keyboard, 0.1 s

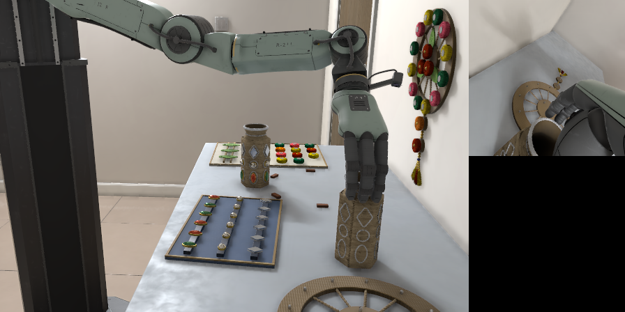R 238 271 754, 0 100 0, -4 0 -100, 100, tips 20 -3 149, 27 115 150, 5 115 150, -16 116 146. Camera 431, 0 29 96, 100 -1 0

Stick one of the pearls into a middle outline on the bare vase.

> r11
